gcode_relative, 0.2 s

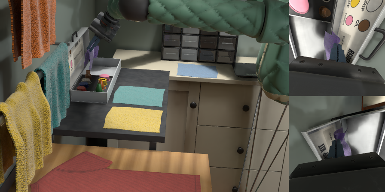R 868 -381 149, 55 1 -84, -84 -2 -55, 2. L 866 -241 149, 55 0 -84, 84 1 55, 2. Base. Camera 476 1702 708, 7 -93 -37, -100 -9 4

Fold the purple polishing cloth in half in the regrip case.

T1 G91 G1 X4.0 Y-0.9 Z-11.0 A0.0 B0.0 C0.0 S3.1
T2 G91 G1 X3.8 Y-0.2 Z-10.9 A0.0 B-0.5 C-0.1 S3.0
